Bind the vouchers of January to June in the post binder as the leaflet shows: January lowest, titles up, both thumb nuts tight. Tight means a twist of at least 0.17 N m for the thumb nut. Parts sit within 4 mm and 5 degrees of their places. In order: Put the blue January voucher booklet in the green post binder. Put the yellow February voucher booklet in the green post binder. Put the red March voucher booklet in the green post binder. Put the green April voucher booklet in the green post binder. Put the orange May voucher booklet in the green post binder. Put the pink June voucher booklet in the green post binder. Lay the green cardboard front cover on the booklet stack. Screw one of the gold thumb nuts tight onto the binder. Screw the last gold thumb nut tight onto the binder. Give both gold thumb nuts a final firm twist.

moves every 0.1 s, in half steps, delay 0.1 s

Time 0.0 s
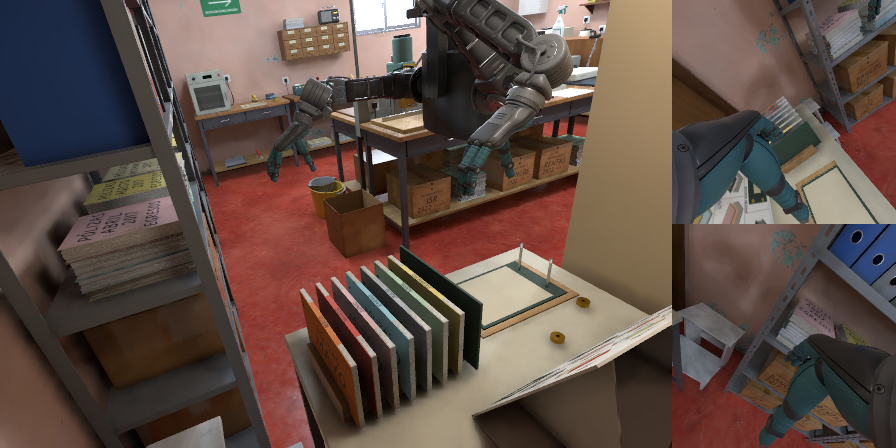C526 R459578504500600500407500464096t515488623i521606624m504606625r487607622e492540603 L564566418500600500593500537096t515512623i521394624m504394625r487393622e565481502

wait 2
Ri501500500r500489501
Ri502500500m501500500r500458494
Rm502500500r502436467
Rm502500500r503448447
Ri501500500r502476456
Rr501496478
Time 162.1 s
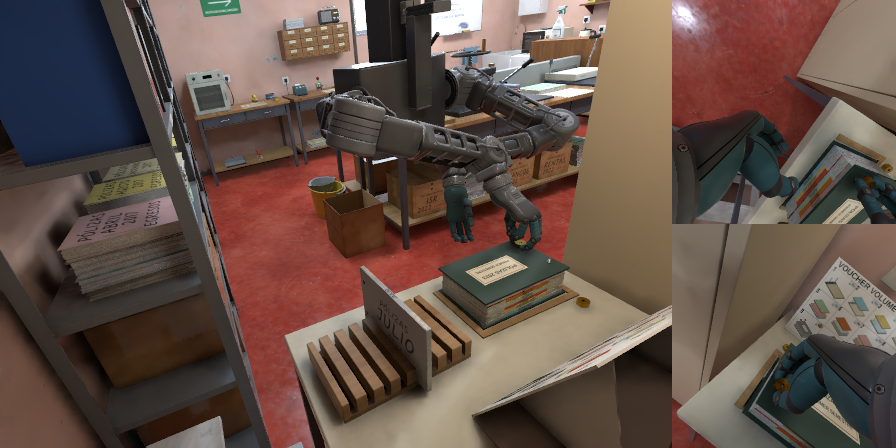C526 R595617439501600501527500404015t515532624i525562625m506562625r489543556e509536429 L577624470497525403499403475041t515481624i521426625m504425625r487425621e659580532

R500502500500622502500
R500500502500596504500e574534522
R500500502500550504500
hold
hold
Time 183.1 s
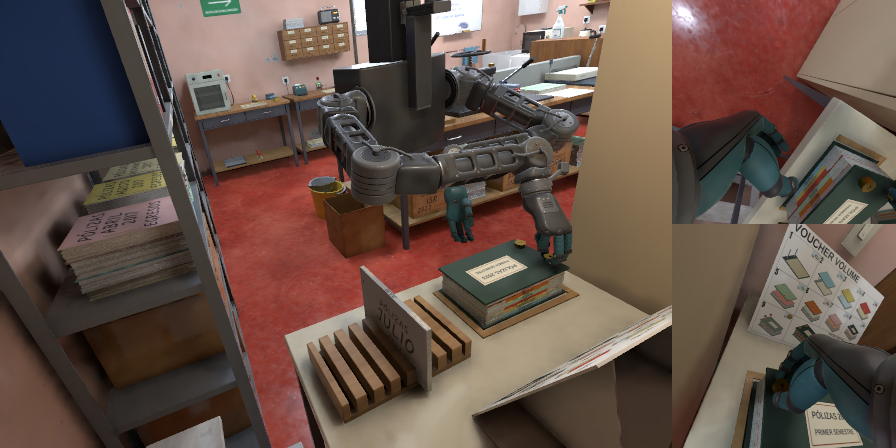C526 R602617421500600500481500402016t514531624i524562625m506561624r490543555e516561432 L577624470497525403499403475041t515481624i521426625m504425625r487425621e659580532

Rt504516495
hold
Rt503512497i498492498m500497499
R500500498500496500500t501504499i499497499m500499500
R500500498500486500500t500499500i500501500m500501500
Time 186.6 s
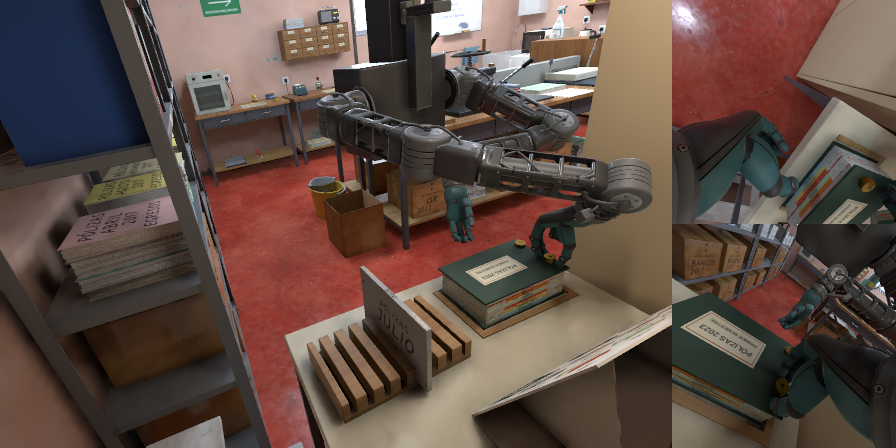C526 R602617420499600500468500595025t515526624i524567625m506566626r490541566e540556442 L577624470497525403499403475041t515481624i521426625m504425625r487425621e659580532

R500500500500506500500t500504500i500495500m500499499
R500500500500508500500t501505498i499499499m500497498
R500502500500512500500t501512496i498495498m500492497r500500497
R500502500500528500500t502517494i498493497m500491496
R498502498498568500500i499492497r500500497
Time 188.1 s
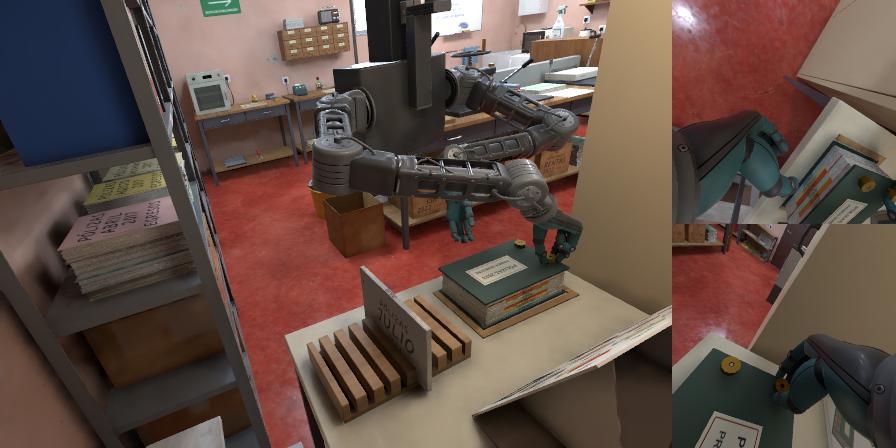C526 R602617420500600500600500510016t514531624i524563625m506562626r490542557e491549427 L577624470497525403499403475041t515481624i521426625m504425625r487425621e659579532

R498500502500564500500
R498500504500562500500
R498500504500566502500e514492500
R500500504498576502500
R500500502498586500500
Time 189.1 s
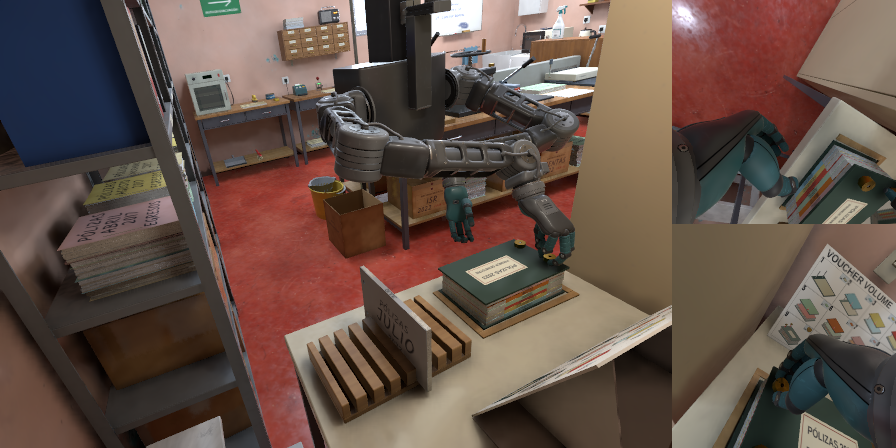C526 R602617421500600501512501401016t516531624i524563625m506561625r490542556e513550429 L577624470497525403499403475041t515481624i521426625m504425625r487425621e659579532

R502498500498550502500
hold
hold
hold
hold
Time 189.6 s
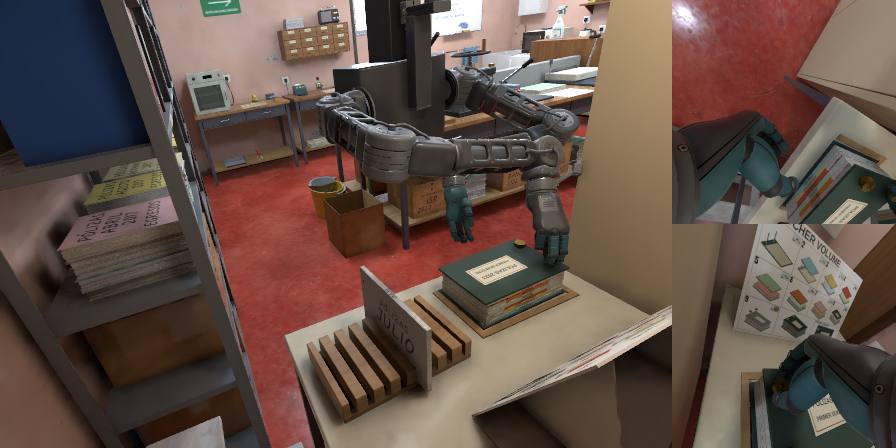C526 R602617421500600500479500402016t516531624i524563625m506561625r490542556e519551431 L577624470497525403499403475041t515481624i521426625m504425625r487425621e659580532

hold
R502496498
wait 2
R502496498500496500500t501510497i499495498m500495498
R502498498500486500500t500501500i500499500m500499500
R502496498500450500500t500498500i500502500m500502500
R502496498500412500500t500496500i500504500m500505500e424478480
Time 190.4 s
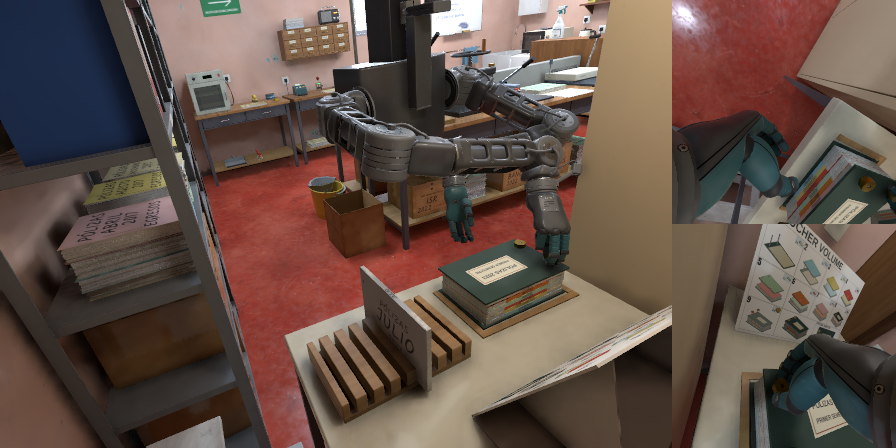C526 R602617421499600500488500401018t515529624i524564625m506561626r490542556e516550430 L577624470497525403499403475041t515481624i521426625m504425625r487425621e660580532

R500498498500394500500t500493500i500508500m500510500r500499502
R498500500502390500500t500493500i500506500m500509499r500499505e406480486
R496500502502390500500t500496500m500505499r500499505
R496498500502394500500t500499500m500501500r500499506e434476496 Le502500500
R498502500502408500500t500501500m500499500r500499505
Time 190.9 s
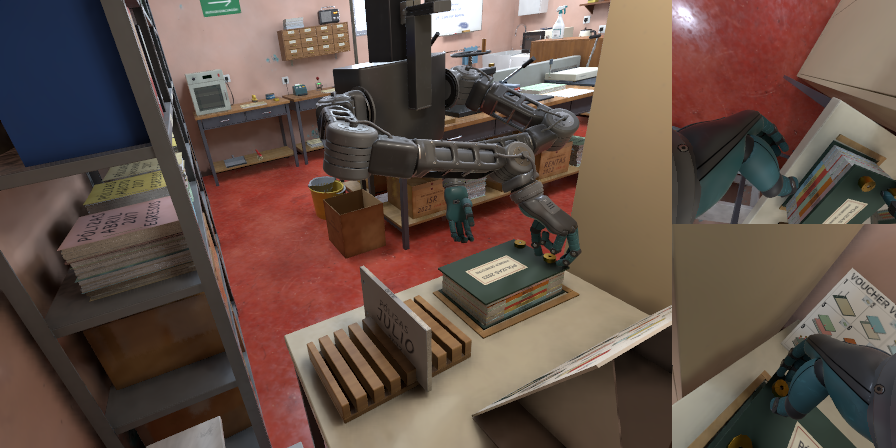C526 R602616421499600500580501440034t515522624i524571625m506572625r490541562e495544427 L577624470497525403499403475041t515481624i521426625m504425625r487425621e660580532

R500500498502424498500r500499504e478482500 Le502500500
R500502500502434500500
R500500498502436500500r500500501
R500502498502436500500
R500500498500436500500e506526500
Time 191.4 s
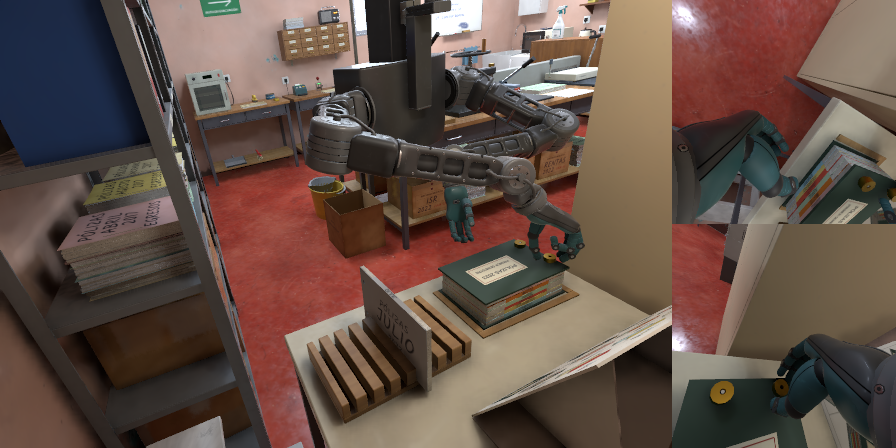C526 R602616420499600500600501493033t515523624i524571625m506571625r490540566e492544427 L577624470497525403499403475041t515481624i521426625m504425625r487425621e660580532

R500500500500434500500
R500500500500428500500e526536502
R500502500502420500500
R502500500500412500500
R502502500500402500500e588522512
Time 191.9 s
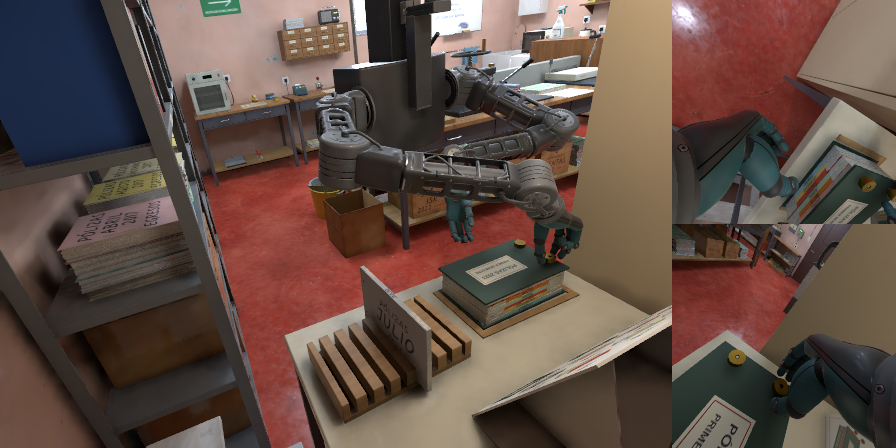C526 R602616420499600500584501555033t515523624i524571625m506571625r490540566e501553428 L577624470497525403499403475041t515481624i521426625m504425625r487425621e659580532

R502502500500394500500
R504500498500390500500
R502502500500388502500e634496544
R502502500500388502500
R502500500498404502500
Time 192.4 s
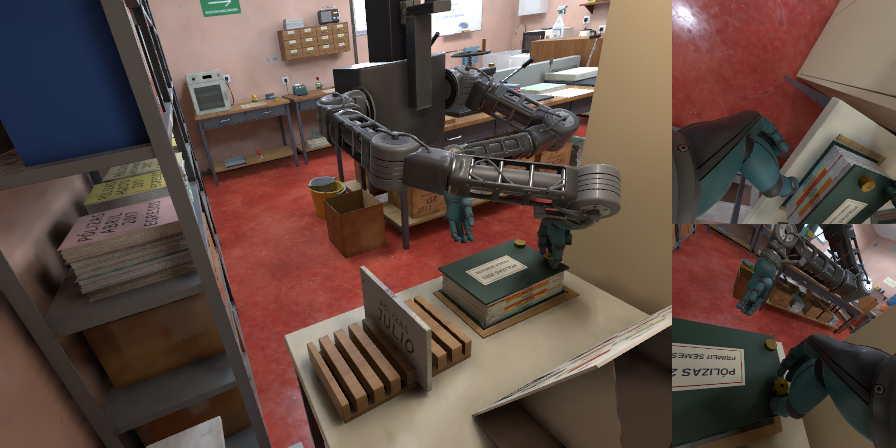C526 R602617420500600501503499600033t515523624i524571625m506571625r490540566e532555437 L577624470497525403499403475041t515481624i521426625m504425625r487425621e659580532

R500500500498446502500
R498500498
hold
hold
hold
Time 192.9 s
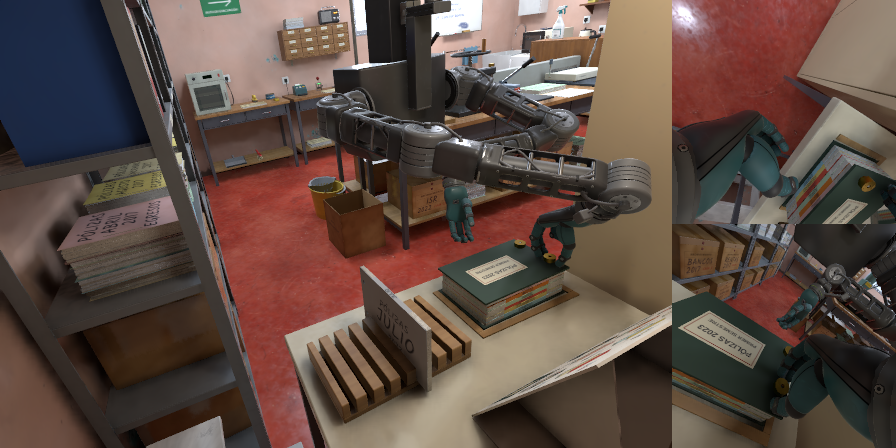C526 R602616420500600500470500595033t515523624i524571625m506571625r490540566e539554441 L577624470497525403499403475041t515481624i521426625m504425625r487425621e660580532

hold
R500502500
hold
R500502500500498500500
R500502500
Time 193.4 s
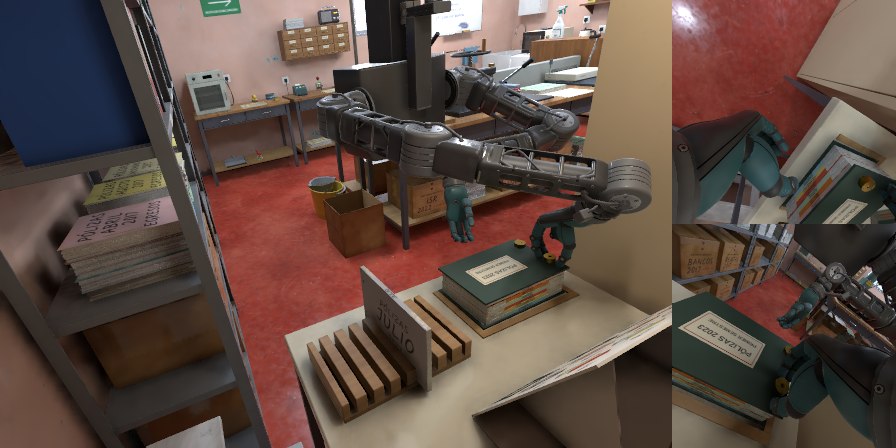C526 R603617420500600500469500595033t515523624i524571625m506571625r490540566e540555442 L577624470497525403499403475041t515481624i521426625m504425625r487425621e660580532

hold
Rt500503500i500497500m500497500
R500500500500502500500t500512500i500489500m500488500
R500500500500504500500i500489500
R500500500500504500500t500502500i500499500m500499500
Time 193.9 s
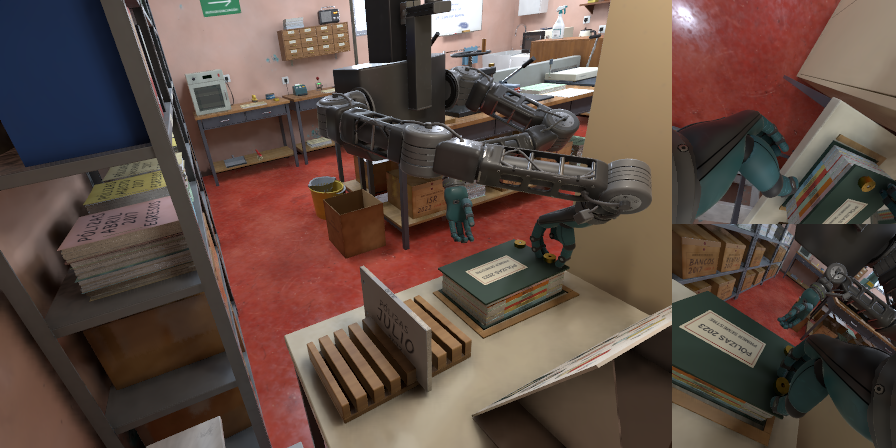C526 R603617420500600500470500595021t515529624i524565625m506565626r490540566e540555441 L577624470497525403499403475041t515481624i521426625m504425625r487425621e660580532

R500500500500506500500t500506498i499498499m500498498r500500499
R500500500500512500500t501514495i498495498m500494497r500500497
R500500500500518500500t501517494i498492497m499492496
R500500500500552500500t501511496i499495498m499494497r500500497e440498470
R500500500498592500500t502512496i499493498m500493497r500500497
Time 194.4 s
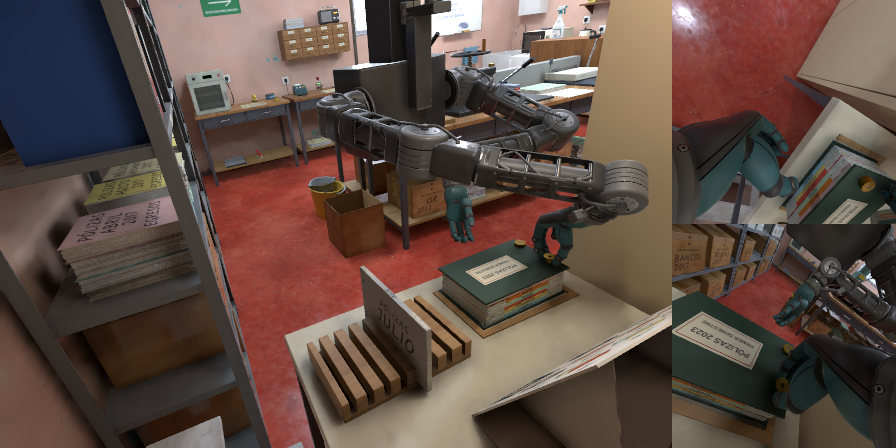C526 R603617420499600500482500598017t515532624i523563625m506563625r490540563e534555438 L577624470497525403499403475041t515481624i521426625m504425625r487425621e660580532

R498498500500616498500t501512497m500495499e360502444
R498498502500622498500t501514496i499492498m500494498r500500497
R498498502500618498500t502516495i499491498m500493498r500501497e374486468
R500498502500610498500t503518494i498491497m500492497e392468482
R500498502500598496500r500501498e422456488
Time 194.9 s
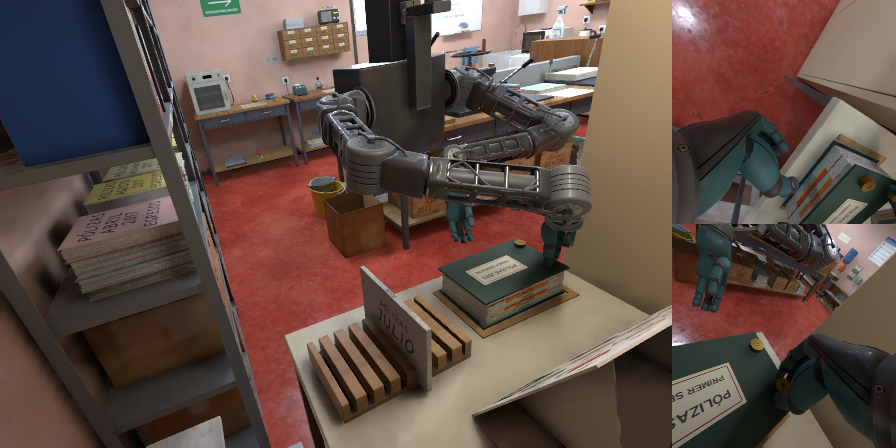C526 R602617420498600499580502560016t514532624i524562625m506562625r490541558e502552428 L577624470497525403499403475041t515481624i521426625m504425625r487425621e660580532

R500498502500582496500r500501498
R500498502500570498500t504519494
R500498502500566500500
R500498502500564500500t505518494r500501499e498440502
R500500502500560500500e502456502
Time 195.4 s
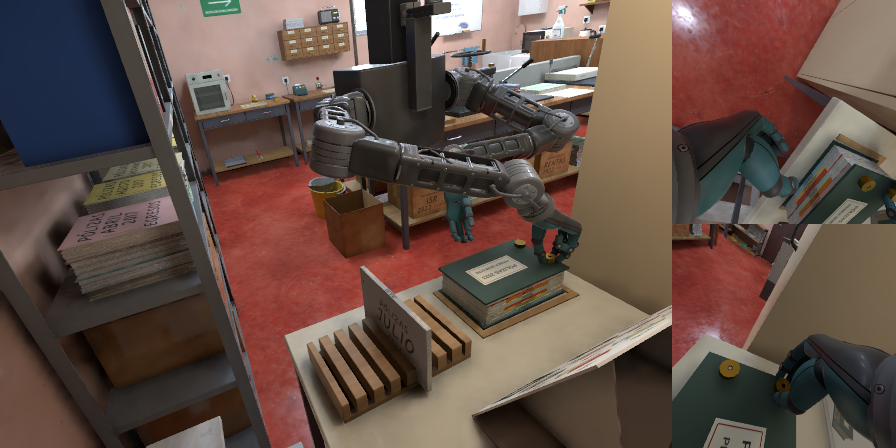C526 R602617421499600500600501503016t513532624i524563625m506563625r490542556e493539427 L577624470497525403499403475041t515481624i521426625m504425625r487425621e660580532

R500500502500558500500e498494500
R500500502498558500500e494528498
R502498502498566500500
R502498500498578500500
R502498500498586500500e540514500
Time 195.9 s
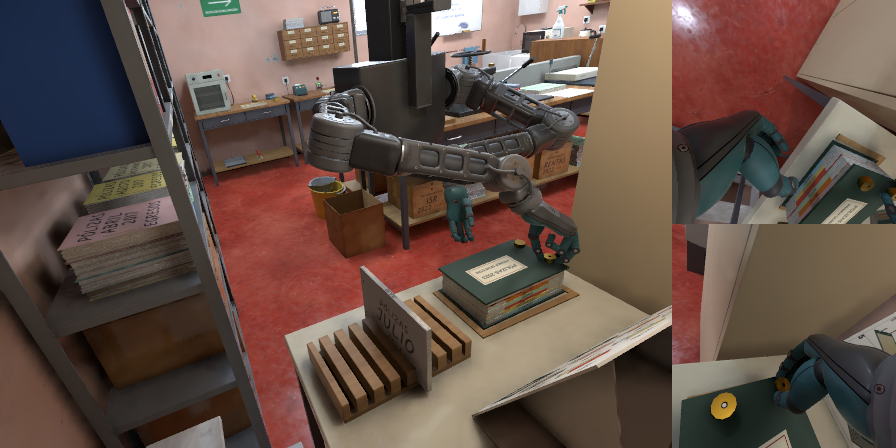C526 R602617421500600501586501449016t514532624i524563625m506563625r490543556e495542427 L577624470497525403499403475041t515481624i521426625m504425625r487425621e659579532

R502498500498598500500e566510504
R504498500498612500500
R504498498498622500500e604516516
R504498498498622502500
R502496498498590502500
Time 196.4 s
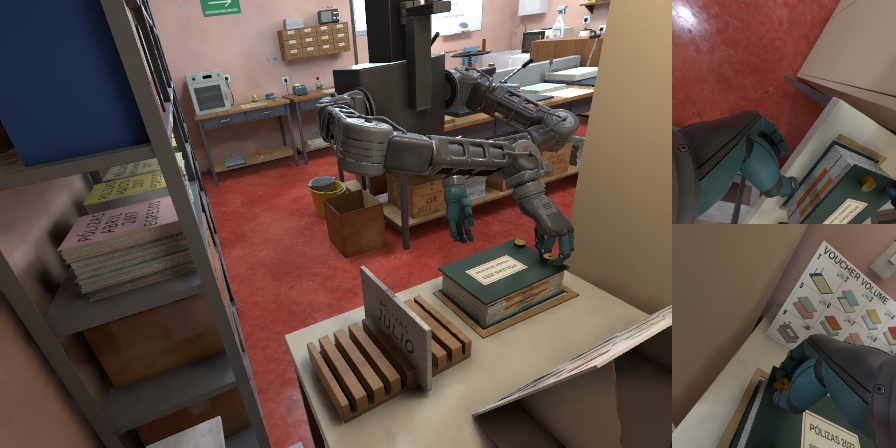C526 R602617421501600501508501400016t515532624i524563625m506563625r490543556e515546430 L577624470497525403499403475041t515481624i521426625m504425625r487425621e660580532

R502496498498542502500
R500498498
hold
hold
hold
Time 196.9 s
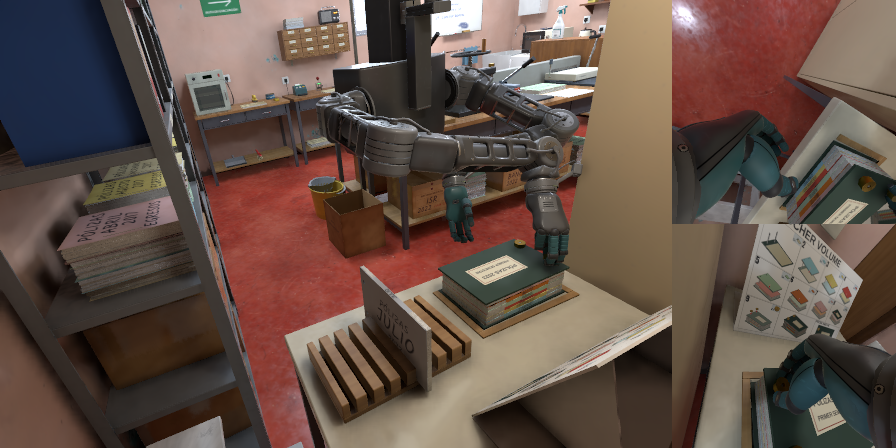C526 R602617421500600500479500402016t515532624i524563625m506563625r490543556e520548431 L577624470497525403499403475041t515481624i521426625m504425625r487425621e660580532

R500498498500496500500t502512496i499494498m500495498
R500498498500486500500t500503500i500498500m500499500
R500498496500450500500t500498500i500502500m500502500e462482488
R502496498500412502500t500497500i500504500m500504500
R500496498500392500500t500494500i500507500m500506500r500500501e412478480
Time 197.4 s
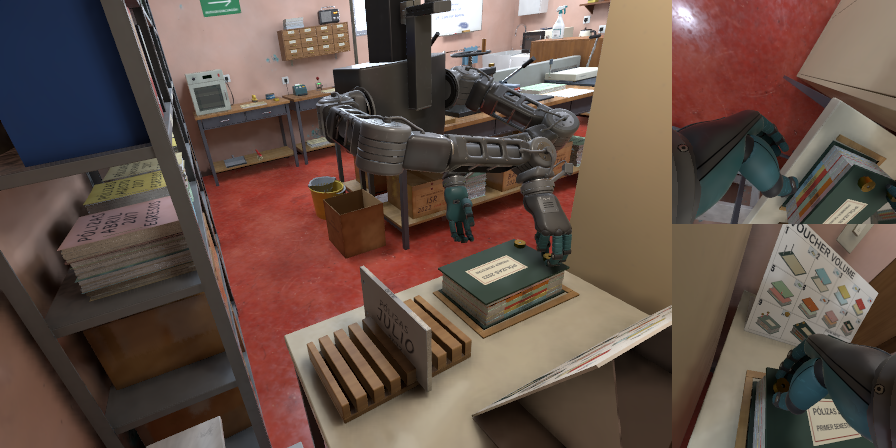C526 R602617421500600500513500401021t515529624i524565625m506565625r490543556e512545429 L577624470497525403499403475041t515481624i521426625m504425625r487425621e660580532

R498500500500390500500t500494499i500505500m500506500r500499505
R496498500502390500500t500494500e416484492 Le502500500
R498500500502394500500t500497500i500501500m501502500r500499505e438474498
R500498500502408500500r500499505
R500498498502424500500t500501500r500499505
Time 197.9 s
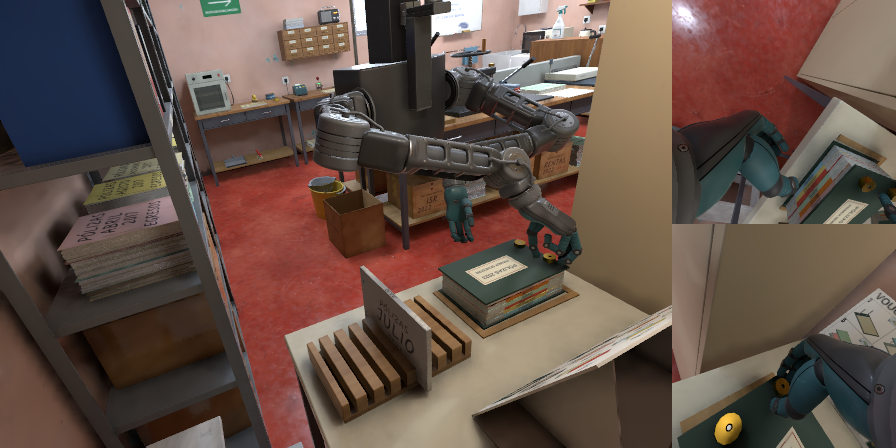C526 R602617421499600500588501453033t515522624i524570625m506571625r490541562e495540427 L577625470497525403499403475041t515481624i521426625m504425625r487425621e660581532

R500498498502434498500r500499504e486490500
R500502498502438498500
R500502498500438500500
R500502500500438500500e504546498
R500500500500436500500e508560500
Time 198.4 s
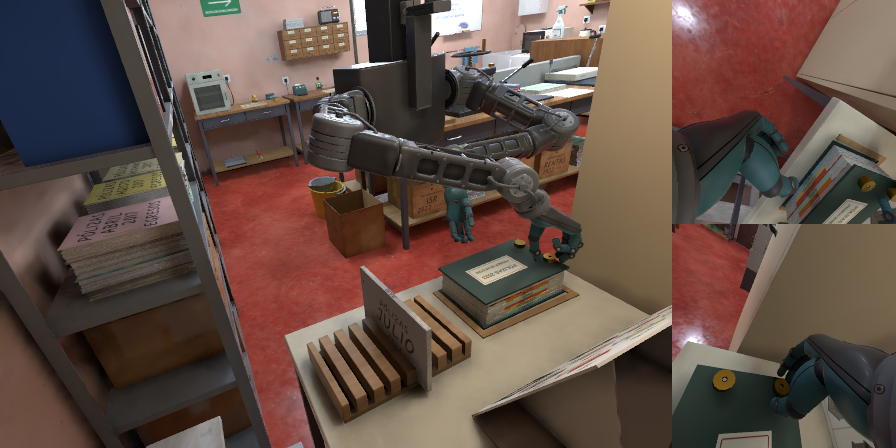C526 R602616421499600500600501508032t515523624i524570625m506571625r490540566e493543427 L577624470497525403499403475041t515481624i521426625m504425625r487425621e660580532

R500500500500430500500
R502500500500422500500
R502500500500416500500
R502502500500404500500
R502502500500394500500e608514518
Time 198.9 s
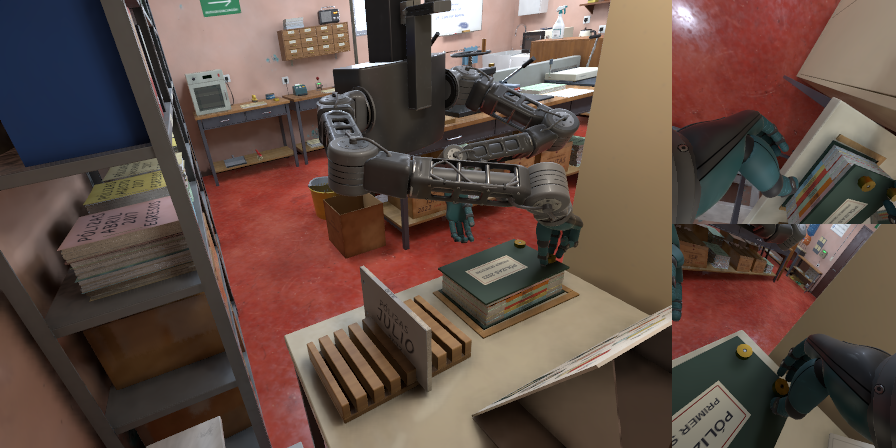C526 R602617421500600500562500579032t515523624i524570625m506571625r490540566e505555429 L577624470497525403499403475041t515481624i521426625m504425625r487425621e660580532

R502502500500390500500
R502500498500388502500
R502504500500388502500
R502502500498398502500
R500500500498438502500
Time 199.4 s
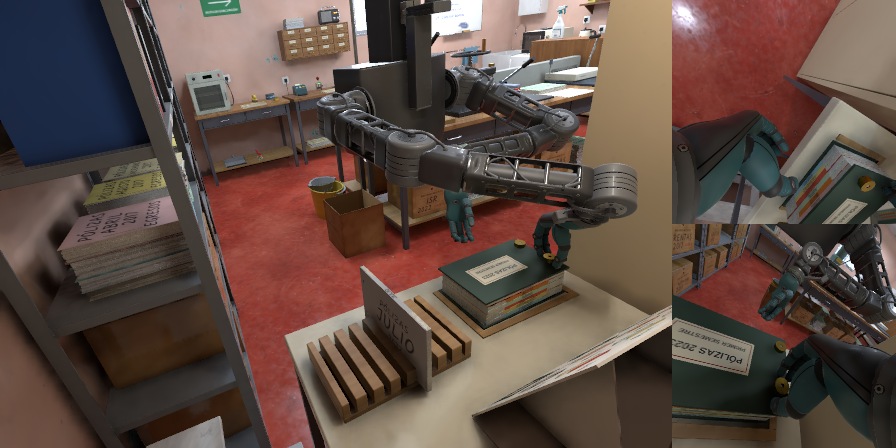C526 R603617421501600501479499598032t515523624i524570625m506571625r490540566e536556440 L577624470497525403499403475041t515481624i521426625m504425625r487425621e659580532

R500498498498476502500
R496500496496496502500
Re500490498
hold
hold
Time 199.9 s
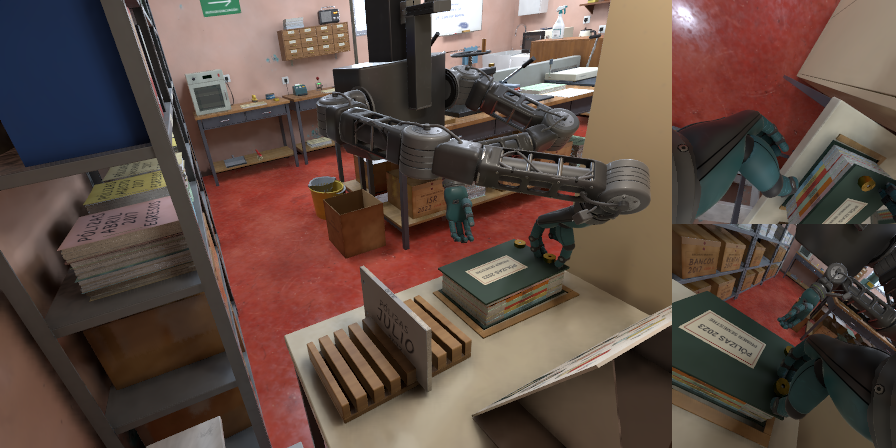C526 R603617421500600500469500595032t515523624i524570625m506571625r490540566e539554441 L577624470497525403499403475041t515481624i521426625m504425625r487425621e659579532

hold
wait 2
R500500498
hold
hold
Rm500499500
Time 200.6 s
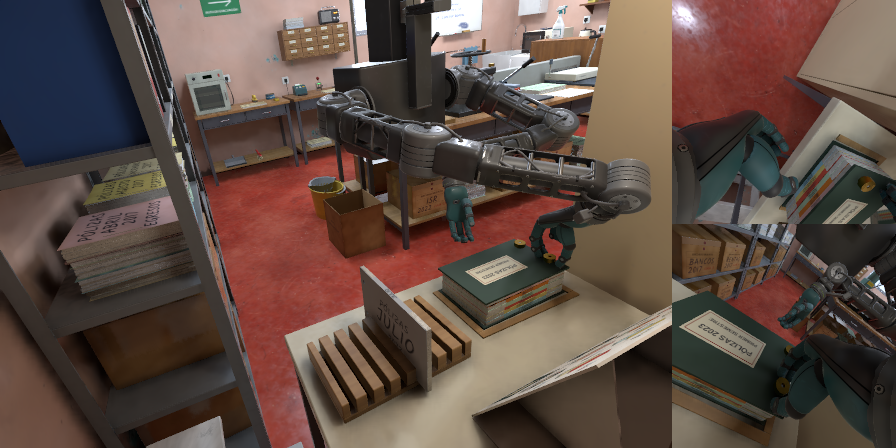C526 R602617420500600500469500595032t515523624i524570625m506571625r490540566e540555441 L577624470497525403499403475041t515481624i521426625m504425625r487425621e659579532

Rt500511500i500489500m500489500
R500500502500502500500
R500500502500506500500t500510500i500490500m500490500
R500500500500508500500t500502499i499500499m500500499
R500500498500512500500t501511496i498498498m499498497r500500497
R500500498500524500500t502518493i498494497m499494496
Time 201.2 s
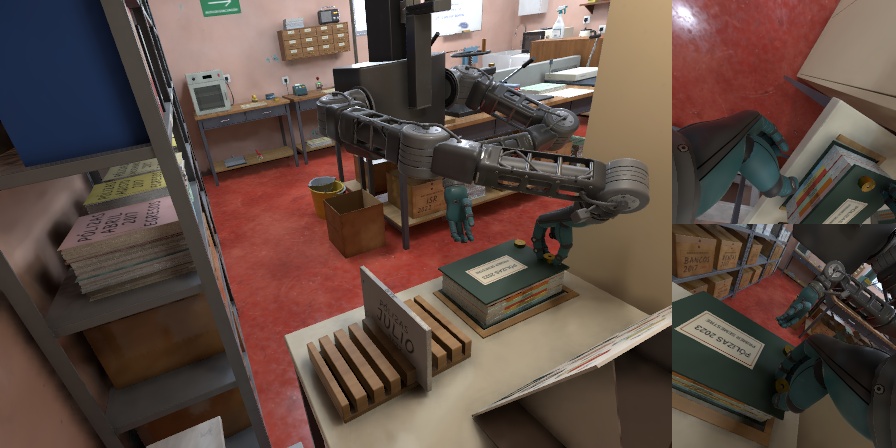C526 R602617421500600500473500596019t515530625i524564626m507563626r490540566e538555440 L577624470497525403499403475041t515481624i521426625m504425625r487425621e659579532

R498500500500560500500r500500497
R498500500500598500500t502511497m500494498r500500497e388502446
R496500500500618498500t502511497i499492498
R496498502500622498500t502513496i499491498m500493498r500500497
R496498502500616498500t502516495r500500497e374490472
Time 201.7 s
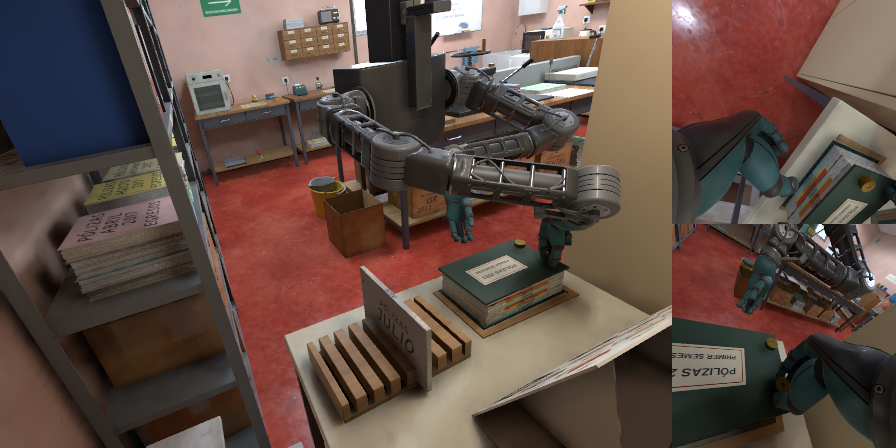C526 R602617420499600499554501584017t514531624i524563625m506563624r490541561e511556430 L577624470497525403499403475041t515481624i521426625m504425625r487425621e660580532

R498498502500608498500t503517494i499491497m500492497e400466482
R498500502500594498500r500501497
R498500502500578498500
R498498502500568498500e466456498
R498498504500566498500t504517495r500501499
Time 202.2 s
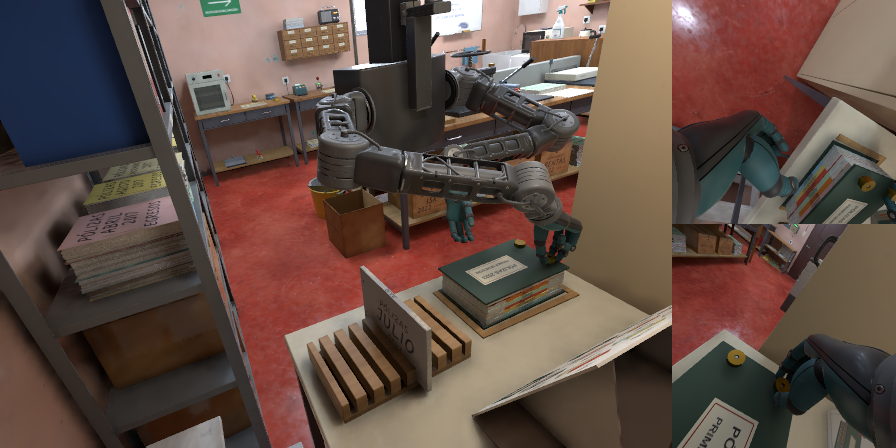C526 R602617420499600500597501525016t514532623i524563625m506562625r490542557e493547427 L577624470497525403499403475041t515481624i521426625m504425625r487425621e660580532

R500500504500564498500
R500500502500560500500
R500500502500560502500e502494500
R500500502498560500500
R500500502498568500500
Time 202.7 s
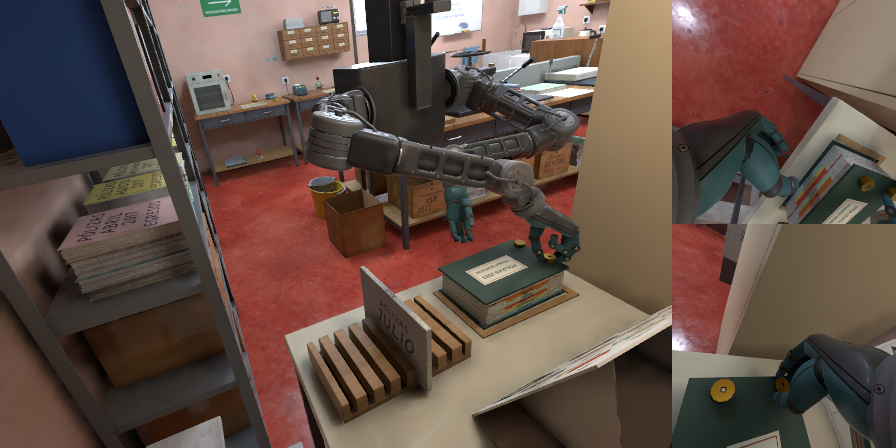C526 R602617421499600501595501470016t514532624i524563625m506563625r490542556e492541427 L577624470497525403499403475041t515481624i521426625m504425625r487425621e660579532

R500500502498578500500e532506500
R502498502498588500500
R502498502498602500500e570510504
R502500500498614500500
R504498500498622500500e604516516
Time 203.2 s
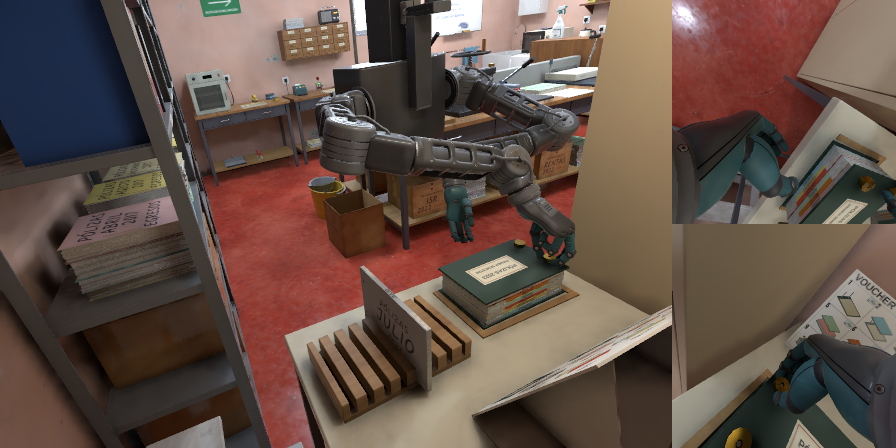C526 R602617421500600501546501411016t515532624i524564625m506563625r490542556e506544428 L577624470497525403499403475041t515481624i521426625m504425625r487425621e660580532

R504498500498618502500
R502498500498580502500
R502498500498534502500
hold
Rt504514496m499493498r500501499
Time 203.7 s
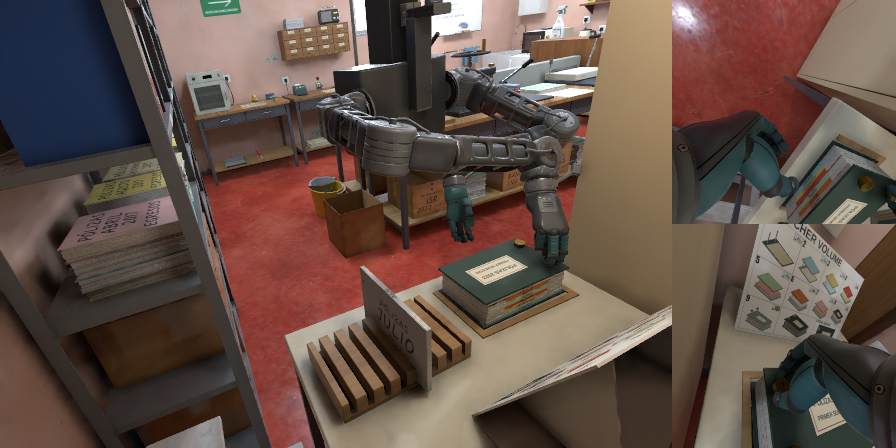C526 R602617421500600500479500402016t515532624i524563625m506562625r490542556e520548431 L577624470497525403499403475041t515481624i521426625m504425625r487425621e660580532

Rt503511496i498493498m500495498
hold
R502498498m500495498
R502496498t503511497
hold
